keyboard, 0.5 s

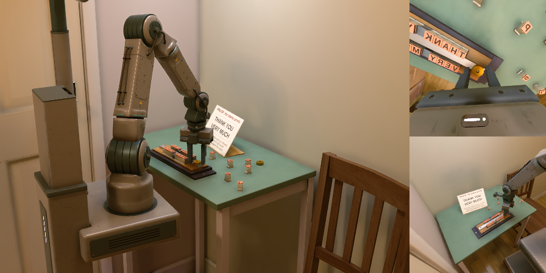R -30 795 1940, 0 100 0, 95 0 -31, 37. Base. Camera 843, 0 34 94, 100 0 0

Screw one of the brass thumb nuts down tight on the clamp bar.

> r1 w1 q35
